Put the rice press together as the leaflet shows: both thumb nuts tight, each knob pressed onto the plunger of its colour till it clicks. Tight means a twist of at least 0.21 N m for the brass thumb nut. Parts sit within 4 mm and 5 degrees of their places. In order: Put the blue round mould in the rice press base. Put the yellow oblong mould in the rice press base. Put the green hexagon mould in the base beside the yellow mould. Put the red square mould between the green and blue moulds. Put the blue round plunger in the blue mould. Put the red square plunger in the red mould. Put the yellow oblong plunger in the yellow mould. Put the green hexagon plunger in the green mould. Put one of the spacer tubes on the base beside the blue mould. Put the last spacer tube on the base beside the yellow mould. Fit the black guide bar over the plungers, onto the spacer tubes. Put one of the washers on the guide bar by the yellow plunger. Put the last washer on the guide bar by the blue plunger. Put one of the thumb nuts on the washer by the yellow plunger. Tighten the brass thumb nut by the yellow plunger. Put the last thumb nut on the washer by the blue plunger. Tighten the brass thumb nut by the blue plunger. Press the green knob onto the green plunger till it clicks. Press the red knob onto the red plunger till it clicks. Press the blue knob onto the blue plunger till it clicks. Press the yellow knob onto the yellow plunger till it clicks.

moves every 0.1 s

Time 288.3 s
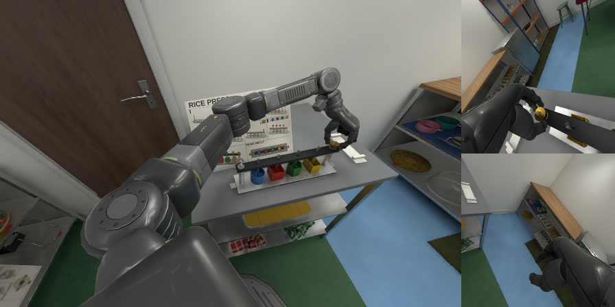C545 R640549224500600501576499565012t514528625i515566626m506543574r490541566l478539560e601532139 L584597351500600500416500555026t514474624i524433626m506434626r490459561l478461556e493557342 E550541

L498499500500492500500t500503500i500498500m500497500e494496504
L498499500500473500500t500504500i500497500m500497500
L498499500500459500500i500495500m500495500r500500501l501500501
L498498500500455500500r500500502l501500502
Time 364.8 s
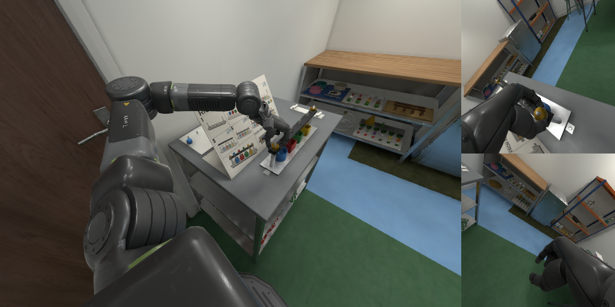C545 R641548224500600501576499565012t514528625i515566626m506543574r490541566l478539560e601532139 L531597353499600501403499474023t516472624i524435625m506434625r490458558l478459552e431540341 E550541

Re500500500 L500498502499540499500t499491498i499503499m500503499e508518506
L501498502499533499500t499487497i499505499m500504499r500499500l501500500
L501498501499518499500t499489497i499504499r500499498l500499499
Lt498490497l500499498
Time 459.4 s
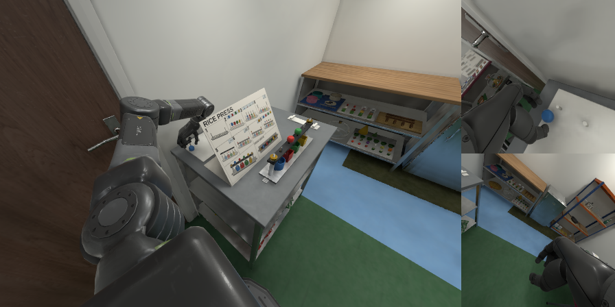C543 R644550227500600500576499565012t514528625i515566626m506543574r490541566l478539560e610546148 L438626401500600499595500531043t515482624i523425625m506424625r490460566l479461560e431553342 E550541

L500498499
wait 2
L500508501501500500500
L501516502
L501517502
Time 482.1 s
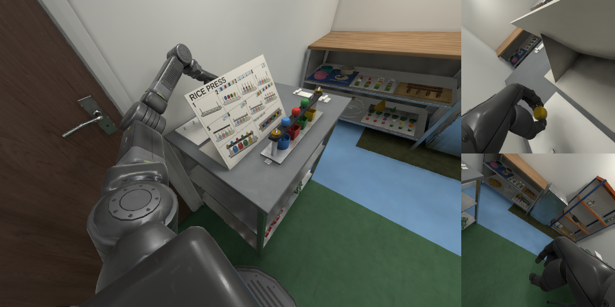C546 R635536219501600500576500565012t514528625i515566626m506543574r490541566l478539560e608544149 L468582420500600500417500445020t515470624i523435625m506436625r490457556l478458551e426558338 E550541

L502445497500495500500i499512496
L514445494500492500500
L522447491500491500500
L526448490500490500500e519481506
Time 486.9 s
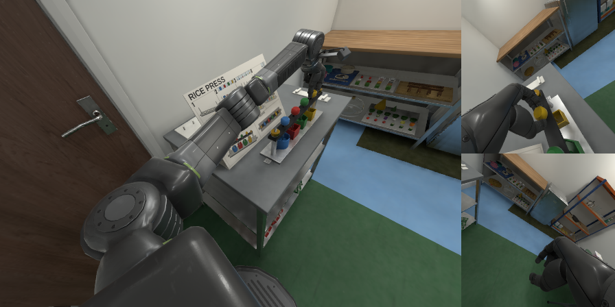C546 R635535218501600500576500565012t514528625i515566626m506543574r490541566l478539560e608543149 L573582401503600499433501426020t515471624i524435625m506436625r490457556l478458551e495555337 E550541

hold
L499502500t503471488i498514495m499514493
L499505500t504465484i497517493m499517491
L498506499t504463483i497519493m499519491
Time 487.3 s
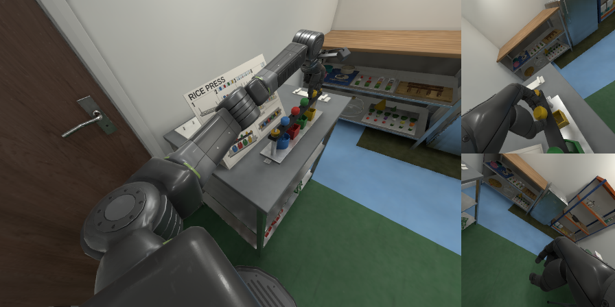C546 R635535218501600500576500565012t514528625i515566626m506543574r490541566l478539560e608544149 L573582401503600499433502426019t515470624i524436625m506437624r490457556l478458551e495555338 E550541

L498508499
L499511500t505464484
L499513500
hold
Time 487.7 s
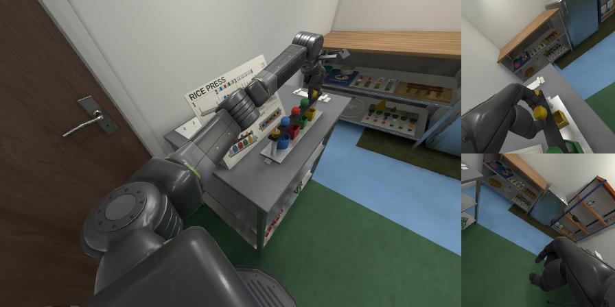C546 R635536218501600500576500565012t514528625i515566626m506543574r490541566l478539560e608544150 L573583402504600500433503426019t514470624i524436625m505437624r490457556l478458551e495556338 E550541

hold
hold
L498507500
L498503500
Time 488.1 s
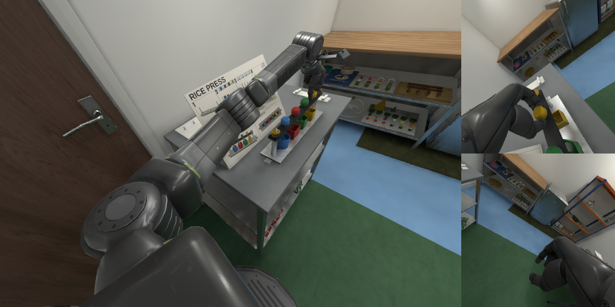C546 R635536218501600500576500565012t514528625i515566626m506543574r490541566l478539560e608544150 L573583402504600500433502426019t514470624i524436625m505437624r490457556l478458551e495556338 E550541

L498498500
L498495500
L498497500
L498500499t505465484m500518492e499497500
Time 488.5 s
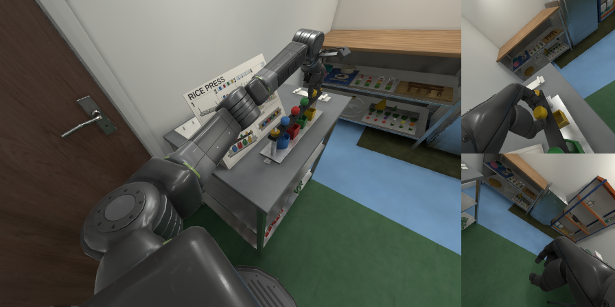C546 R635535218501600500576500565012t514528625i515566626m506543574r490541566l478539560e607543149 L572582401503600499433501426019t515470624i524435625m506437625r490457556l478458551e495555337 E550541

hold
L499500499t504466485i497518494
hold
L499501500
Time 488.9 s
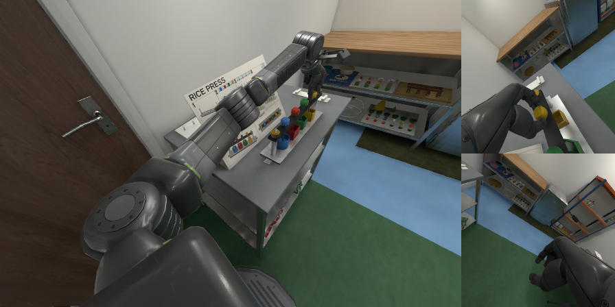C546 R635536218501600500576500565012t514528625i515566626m506543574r490541566l478539560e608544149 L573583401503600499433501426019t515470624i524435625m507436625r490457556l478458551e495555338 E550541

Lt504468486i498517494m499517492
Lt502483495i499509498m499509497
Lt499500500i499500500m500501500
Lt500501500i499499500m500499500
Lt500501500i500498500m500498500
Lt500501500i500498500m500498500
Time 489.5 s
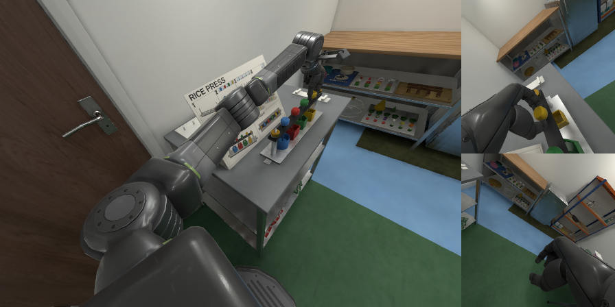C546 R635536218501600500576500565012t514528625i515566626m506543574r490541566l478539560e608544149 L573583402503600499433501426024t515473624i524433625m506435625r490457556l478458551e495555338 E550541

Lt500502500i500497500m500497500
Lt500508500i500493500m500493500r500501504l500501503
Lt500506500i500495500
Lr500503504l500502506
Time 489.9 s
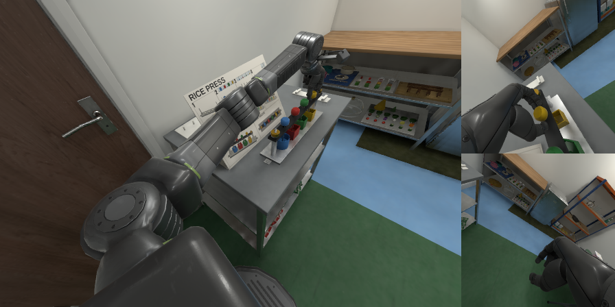C546 R635536218501600500576500565012t514528625i515566626m506543574r490541566l478539560e608544149 L573583401503600499433501426036t515478624i524427625m506428625r490458559l478459553e495555338 E550541

Lr500501505
Lr500501505l500500503
Lr500500504l501500502
hold
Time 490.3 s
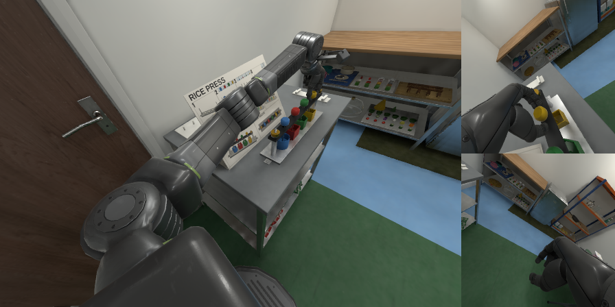C546 R635536218501600500576500565012t514528625i515566626m506543574r490541566l478539560e608544149 L573583401503600499433501426037t515479624i524427625m506427625r490460565l478460558e495555338 E550541

hold
L499487499r500500501l500500501
L498475499
L494463495
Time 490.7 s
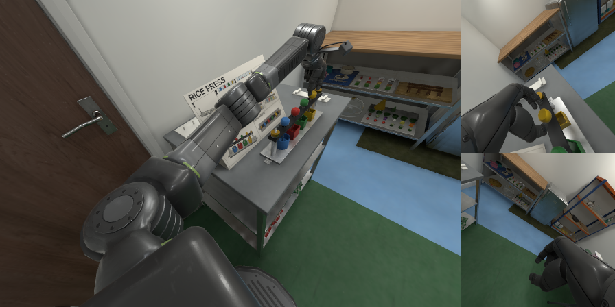C546 R635536218501600500576500565012t514528625i515566626m506543574r490541566l478539560e607544149 L572577401503600499433501426037t515479624i524427625m506427625r490460566l478461559e495552337 E550541

L488460489
L481461483500500501500
L475465478
L471467475500500501500
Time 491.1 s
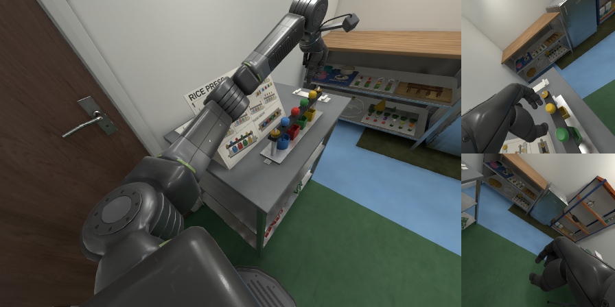C546 R635536218501600500576500565012t514528625i515566626m506543574r490541566l478539560e608544149 L565561394502600500433501426037t515479624i524427625m506427625r490460566l478461559e488549340 E550541

L471469474500500502500e474495509
L474471476
L478475480
L483481484500500501500
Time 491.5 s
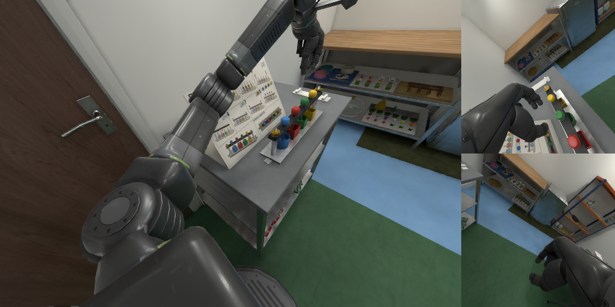C546 R635535218501600500576500565012t514528625i515566626m506543574r490541566l478539560e608543149 L555550385501600500433501426037t515479624i524427625m506427625r490460566l478461559e478547343 E550541

L488487489
L494493495
L498497498
hold
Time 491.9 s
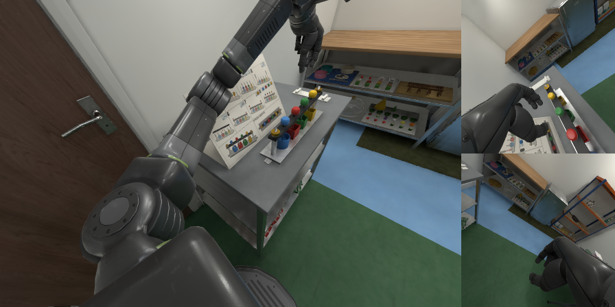C546 R635535218501600500576500565012t514528625i515566626m506543574r490541566l478539560e608543149 L553548383500600500433500426037t515479624i524427625m506427625r490460566l478461559e477546344 E550541

hold
hold
hold
hold
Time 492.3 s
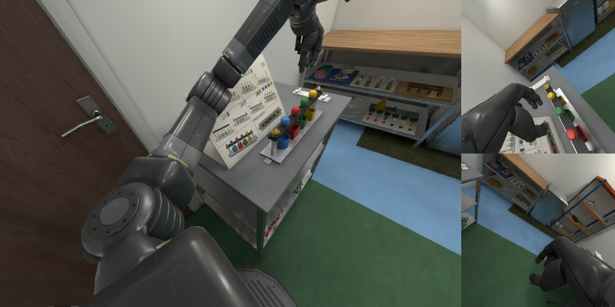C546 R635535218501600500576500565012t514528625i515566626m506543574r490541566l478539560e608543149 L553548382500600500433500426037t515479624i524427625m506427625r490460566l478461559e477546344 E550541

hold
hold
hold
hold
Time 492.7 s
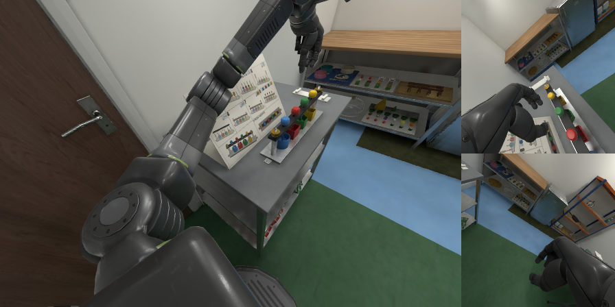C546 R635535218501600500576500565012t514528625i515566626m506543574r490541566l478539560e608543149 L553548382500600500433500426037t515479624i524427625m506427625r490460566l478461559e477546344 E550541

done
